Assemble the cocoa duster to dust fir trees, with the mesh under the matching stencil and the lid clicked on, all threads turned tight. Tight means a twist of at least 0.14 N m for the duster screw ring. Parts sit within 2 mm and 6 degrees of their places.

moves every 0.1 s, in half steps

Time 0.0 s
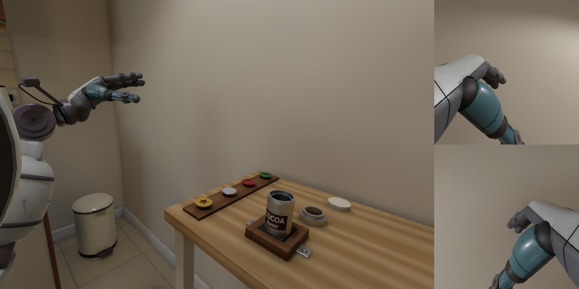C514 R596462333486487598598511516119t521486652i530630654m506630655e603575247 L439501402597489520522540411119t521513652i530370654m506370654e386618310

hold
B499502500
B495506500
B490513500
B486519500
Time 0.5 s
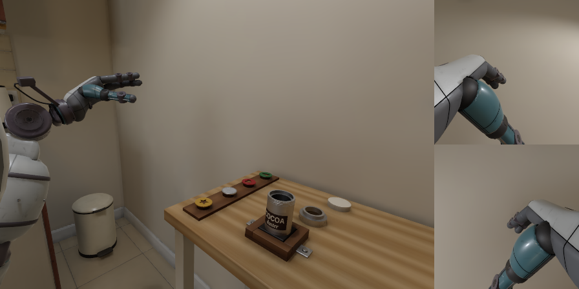C514 R593462333486487598598511516119t521486652i530630654m506630655e599575247 L437501403597490520522540411119t521513652i530370654m506370654e383618310

B482525500
B478529500
B476532499
B475534499
B474534500
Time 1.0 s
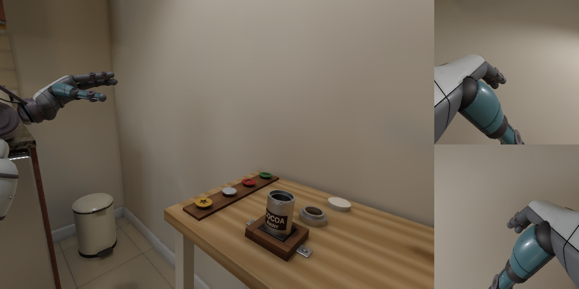C514 R570462335486487598598511516119t521486652i530630654m506630655e579575248 L414501404597489520522540411119t521513652i530370654m506370654e363618312

B475534500
B476532500
B478529499
B481525499
B485520500
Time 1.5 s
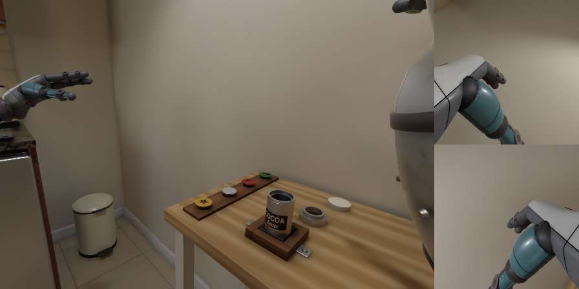C514 R550462336486487598598511515119t521486652i530630654m506630655e558575250 L394501406597489519522540411119t521513652i530370654m506370654e342617313

B489515500
B494508500
hold
hold
hold
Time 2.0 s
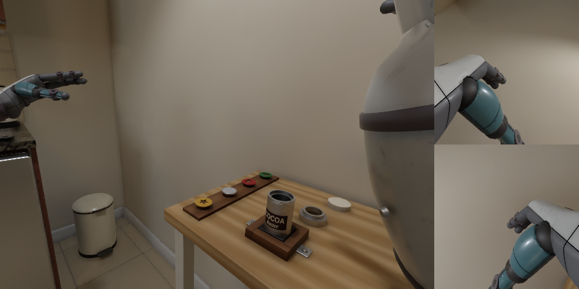C514 R547462336486487598598511515119t521486652i530630654m506630655e553575250 L391501406598489519522540411119t521513652i530370654m506370654e337617314

hold
hold
hold
hold
hold
Li499500500m500504500
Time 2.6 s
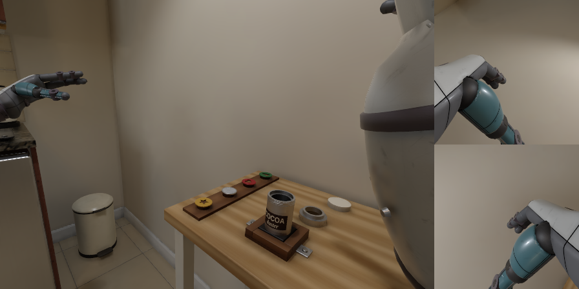C514 R547462336486487598598511515119t521486652i530630654m506630655e553575250 L391501406597489520522540411119t521513652i530370654m506370654e337618314

Li497500500m500529496
Li494500499m501562475
Li493500499m502563452
Lm502540449
Lm502515469
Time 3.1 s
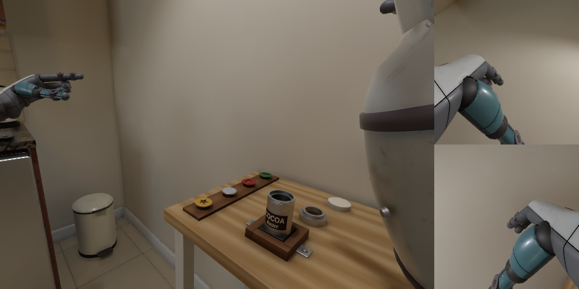C514 R547462336486487598598511515119t521486652i530630654m506630655e553575250 L391501406597489520522540411088t521514652i522371653m508441609e337618314

hold
Lm500502493
Lm500501494
hold
R502500499 L504502500t500498501i500509502
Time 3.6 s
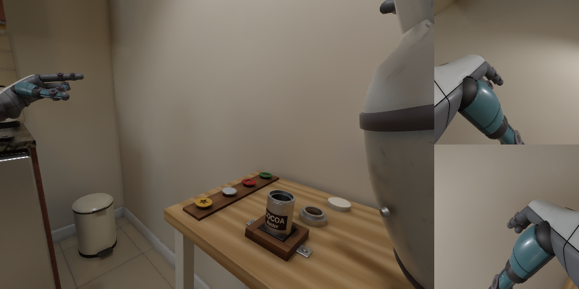C514 R547462336486487598598511515119t521486652i530630654m506630655e553575250 L391501406597489520522540411085t521514652i522371653m508446593e337618314

R508500493500502500500 L525512495497502504500t500495501i500513502
R515500489500504500500 L547522490495506507500t500492501i500514501
R520500486500504500500 L568532487492510509500t500489501i500511500
R523502485500504500500 L583540485489514513500t500488501i500510500
R524502482500506500500 L596544483488518520500i500510500
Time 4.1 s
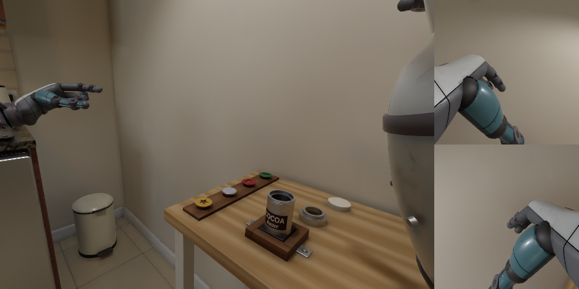C514 R552462333489487599599511512119t521486652i530630654m506630655e554576248 L408509403599499511511535407060t522499654i522391654m508446593e337618313

R525500479500508500500 L602548481487522526500t500495498i500506500e474478531
R527498478500508500500 L605550482484524529500t500494499i500506500e471468546
R530500476500506500500 L605548482485526531500t500492500i500505500
R532500475500506500500e510500474 L605548482486526533500t500490500
R530502476500508500500e510498474 L606548484489526534500t500499500i500501500
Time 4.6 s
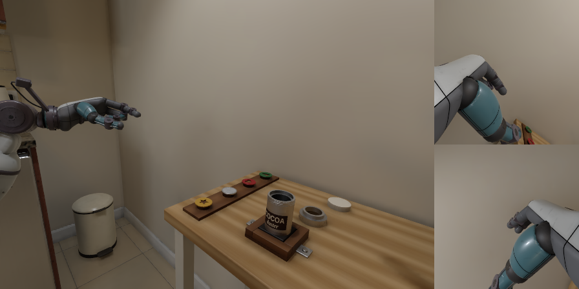C514 R559462327495487599599511506119t521486652i530630654m506630655e556576242 L433523397597523489484523404047t522490653i522400654m508446593e329609325

R531500473500508500500 L608546483493528536500t500493500i500508500m500500498
R530500472500508500500 L608548483493528536500t500499500i500501500m500499500
R528500473500508500500 L608550483495526535500t500495500m500500501
R528500473500508500500 L609550482498524533500m500500501e532438597
R528500473500508500500 L610552479502522531500e554450587
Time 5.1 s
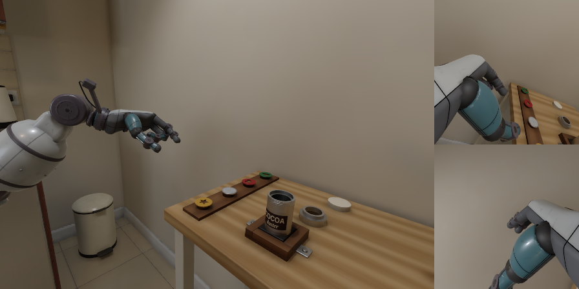C514 R568462319504487599599511498119t521486652i530630654m506630655e558576236 L465539390577553463453507412040t522484653i522401654m508445593e330591351

R528502473500508500500 L610552479502520529500i499499500e568464576
R526500474500506500500 L605552478504518523500e579480559
R523500476500506500500 L597552477503514517500
R519500478500506500500 L582548479501506511500
R516500480500506500500 L564542483
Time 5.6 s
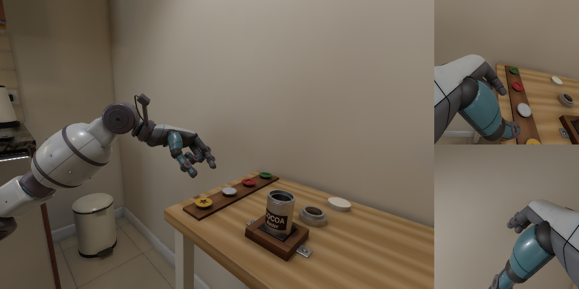C514 R575462313509487599599511492119t521486652i530630654m506630655e559577231 L488553385562565455442499418040t522484653i521401654m508445593e350588365

R515500482500504500500 L542532485
R513500486500504500500e505498484 L526522490
R507500492 L512510493
hold
L498500501
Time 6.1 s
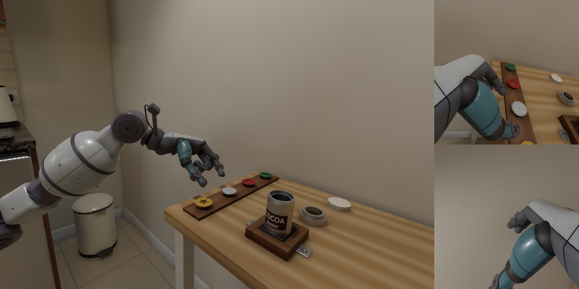C514 R577462310512487598599511490119t521486652i530630654m506630655e560577228 L495558382562565456442499418040t522484653i521401654m508445593e355591363

hold
hold
L503502501
L514506497t499496500i500504500
L527512494t499495500i500505500
L535516492t500495500i501505500
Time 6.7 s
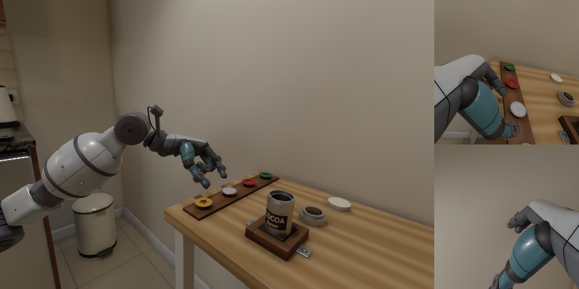C514 R577462310512487598599511490119t521486652i530630654m506630655e560577228 L498559382562565456442499418036t521481653i521404654m508446593e357592363

L538518490t500499500i500502500
L533520489t501496500i501504500m500500497
L524520489502500499500t500499500i500501500m500500501
L516516488t500498500i500503500m500501500
L511512491t500501500i500499500m500500502
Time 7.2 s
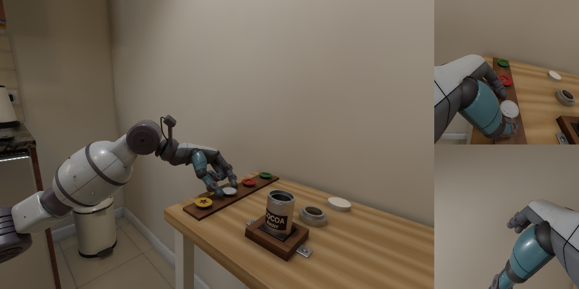C514 R577462310512487598599511490119t521486652i530630654m506630655e560577228 L505564379562565456442500418030t521478653i522407654m508446593e363595361

L506506494
hold
Lt499500500
hold
Lt499499500i500501500
Lt499495500i500505500
Lt499492500i500508500
Lt499494500
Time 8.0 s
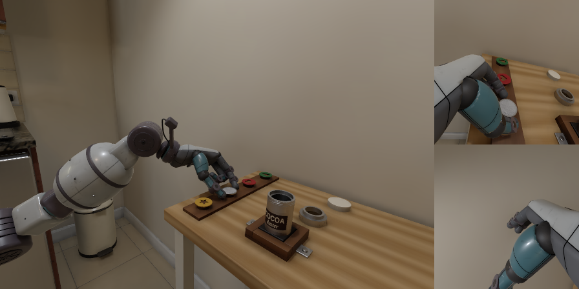C514 R577462310512487598599511490119t521486652i530630654m506630655e560577228 L506565378562565456442500418025t523474653i522410655m509446593e364596361

Li500503499m500500498
Lt499496499i500503499m500501496
Lt499495499i500504500
Lm500500496
Lm500500496
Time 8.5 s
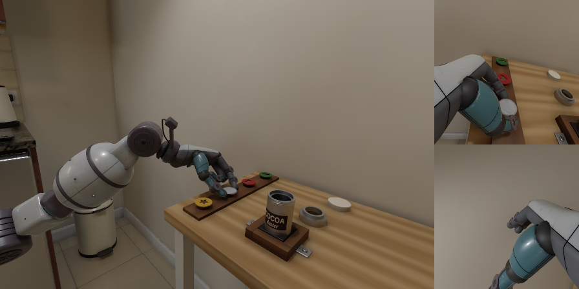C514 R577462310512487598599511490119t521486652i530630654m506630655e560577228 L506565378562565456442500418021t523471653i522413655m509446589e364596361

Lt499495499i501505499m500500496
Lt499496499i500504499m500500497
L500498500m500499498
L502480499m500499500
L505460493500498500500
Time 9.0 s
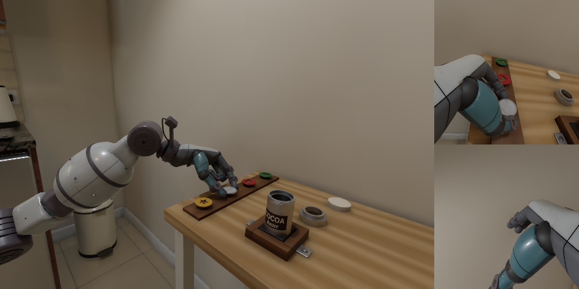C514 R577462310512487598599511490119t521486652i530630654m506630655e560577228 L506563378562565456442500418021t522471653i522413655m509446584e364595362

L511440475500492500500
L517430456501484502500
L527428434506476510500
L537434419510472522500
L542442419515472531500
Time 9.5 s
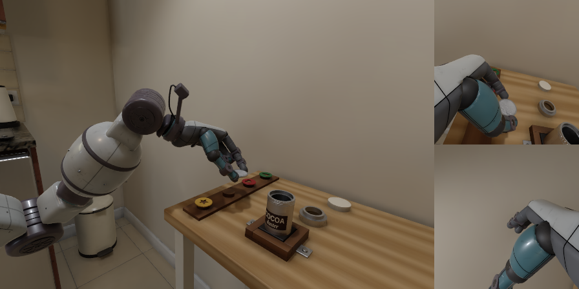C514 R577462310512487598599511489119t521486652i530630654m506630655e560576228 L511548368564569467455500411021t521471653i522413655m509445585e385590368

L538452426516476537500t501496500
L535464432513482536500t501495499e636394545
L532474438511486533500i501505499m500500499e601380549
L525484454508492523500t501495499e563390543
L516492468503498514500m500500498e531416531
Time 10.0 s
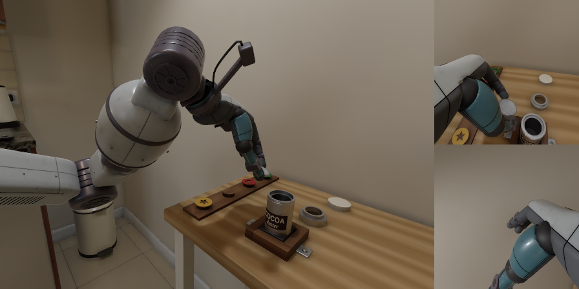C514 R577462310512487598599511489119t521486652i530630654m506630655e560577228 L520539349545589488473501404021t522471653i523413655m509445584e416563380

L509498483500500509500e512446521
hold
R500500500 Lt501496500i500504500
Li500503500m500500501
hold
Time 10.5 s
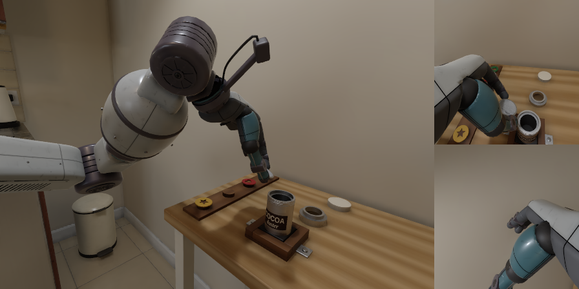C514 R577462310512487598599511490119t521486652i530630654m506630655e560577228 L521538347541590488473500404022t522471653i522413655m509445583e417556383

L507502492m500500502e505494502
L514504480498500501500i500504499e514484501
L521506472497500504500e523472503
L524506468497498504500e527466503
L521510472e521466504
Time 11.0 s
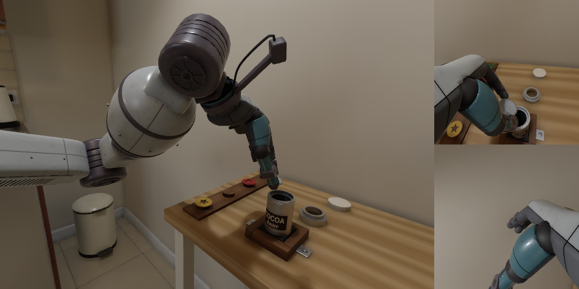C514 R577462310512487598599511489119t521486652i530630654m506630655e560577228 L525540341540591487474498404021t523471653i522413655m509445585e422551383

L518512479e509464508
L511516487e499472510
L506518494e490482510
L504518500e489486509
L503514501e491486508
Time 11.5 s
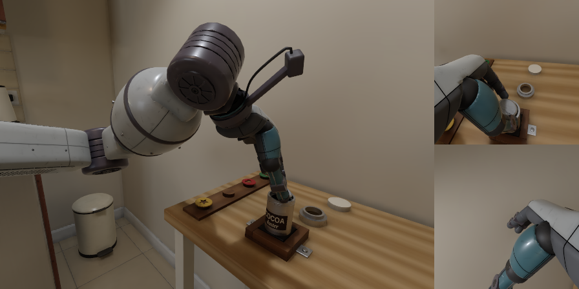C514 R577462310512487598599511490119t521486652i530630654m506630655e560577228 L528544338540591487474498403021t523471653i522413655m509445585e422544385

L502508499e493490504
hold
hold
hold
L500502500t500497499i500503499e497492504
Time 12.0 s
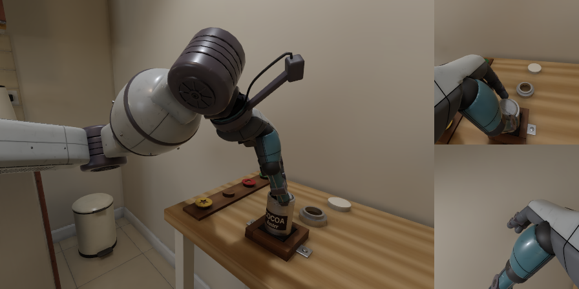C514 R577462310512487598599511490119t521486652i530630654m506630655e560576228 L528545338540591487474498403021t523471653i522413655m509445585e421543386

Lt500499500i500501500e495484507
L500502500t500501500i500499500
hold
Lt500501500i500499500
Lt500501500i500499500
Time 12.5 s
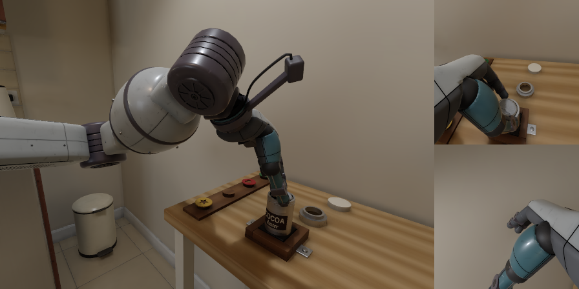C514 R577462310512487598599511490119t521486652i530630654m506630655e560576228 L528545338540591487474498403023t522472653i522411655m509445585e420541387

Lt500503500i499497500
L498498501t500506500i499493500m500500502
L497484506t500509500i499489500m500500505e492468509
L494470517t499508500i499492500m500500506e480438521
L490466543499498498500i500496500m500500505e456426527
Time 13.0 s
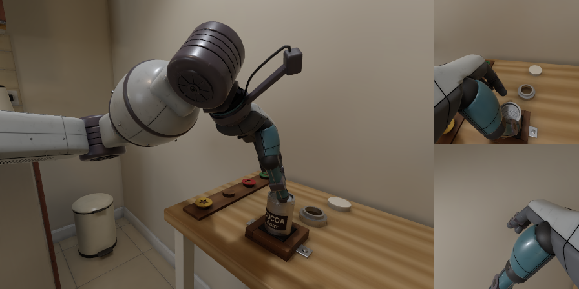C514 R577462310512487598599511490119t521486652i530630654m506630655e560576228 L528542340540591487474498403037t522481653i521401655m509446589e418534389

L486476570499496494500e428434531
L485490596497492486500e406472528
L484508615494486478500m500500501e396518519
L485522621495482471500e391544511
L485532621497482467500e394550503
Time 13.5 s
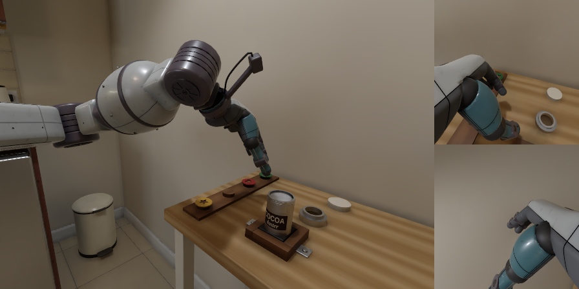C514 R577462310512487598599511490119t521486652i530630654m506630655e560577228 L525541366554583489484498401039t521483653i521401655m509446593e394530395

L486536618499480466500e404552497
L490540616500480468500e419552491
L495544613499482470500e433548487
L497544605501484474500
L503544588502488483500e472550486
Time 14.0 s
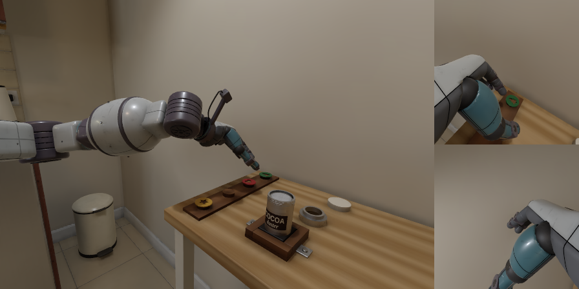C514 R577462310512487598599511490119t521486652i530630654m506630655e560576228 L524550394574567498498499400039t521483653i521401655m509446593e374543393

L511540568501492490500
L516534541502496495500
L515526519
L508516507
hold
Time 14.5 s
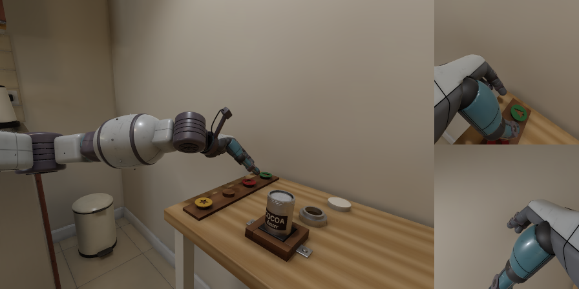C514 R577462310512487598599511490119t521486652i530630654m506630655e560576228 L527558407578562502502500400039t521483653i521400655m509446593e374549391

hold
hold
L513506499t500496500i500504500
L524514502t500495500i500505500
L531520503i500505500
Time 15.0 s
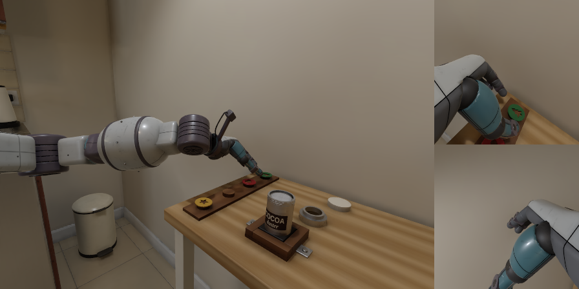C514 R577462310512487598599511490119t521486652i530630654m506630655e560576228 L529560408578562502503500400035t521480653i521404655m509446593e376550391

L532520505t500497500m500500499e529508498
L529518502t500500499m500500501e524506498
L523516501t500499500i500503500m499500500e521508497
L518514499i500501500m500500501e515508498
L512510500
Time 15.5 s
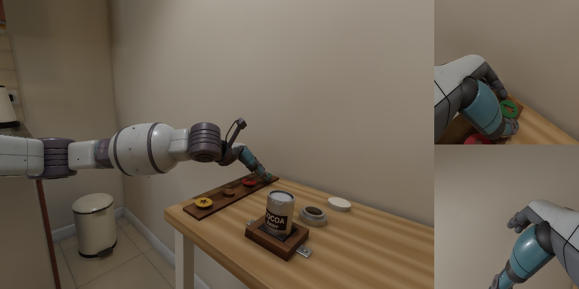C514 R577462310512487598599511490119t521486652i530630654m506630655e560577228 L537565409578562502503500400031t521478653i522407655m508446593e382553390

L507506501
hold
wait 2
Lt500496500i500504500
Lt500493500i501506500
Lt500494500
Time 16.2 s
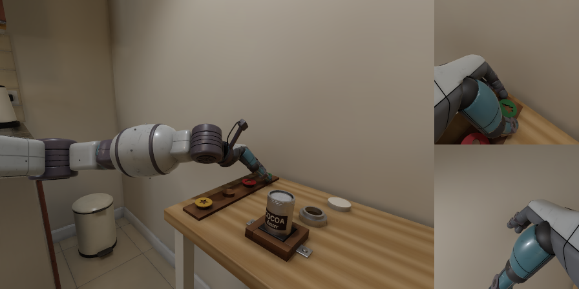C514 R577462310512487598599511490119t521486652i530630654m506630655e560576228 L537565409578562502503500400026t521474653i522410655m509446593e383553390

Lt500495500i501506500
Lt500502500i501505500
Lt500498499i500503499m500500499
Lt500495499i500504499m500500496
Lt501493499i500502499
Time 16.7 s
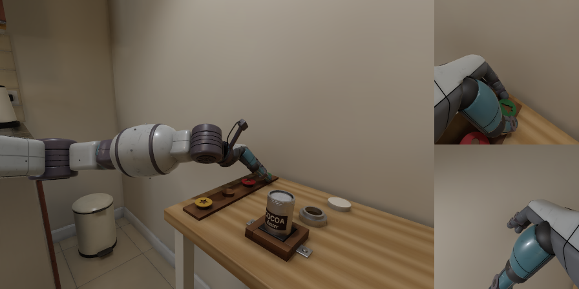C514 R577462310512487598599511490119t521486652i530630654m506630655e560576228 L537565409578562502503500400022t521473653i523414655m509446592e383553390

Li500504499m500500496
Lm500500496
Lt500495499m500500496
Lm500500496
hold
